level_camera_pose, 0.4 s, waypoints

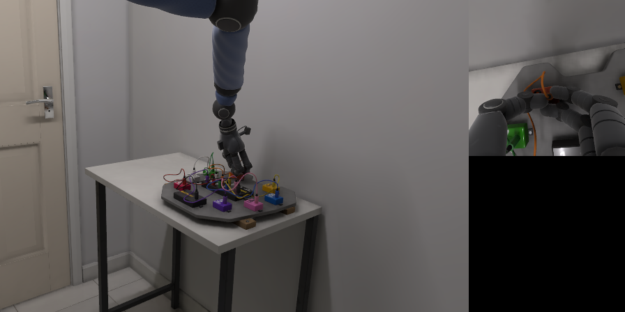R 40 459 1448, 23 92 31, 53 15 -84, 0, tips 0 -9 157, 15 14 161, -15 -1 156. Base. Camera 1335, 2 27 96, 100 -6 0
R510615612523592531553515416000t500500500i500500500m500500500 B500500500

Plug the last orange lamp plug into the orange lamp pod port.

R510615612523593530553514416001t500495500i500504500m500505500
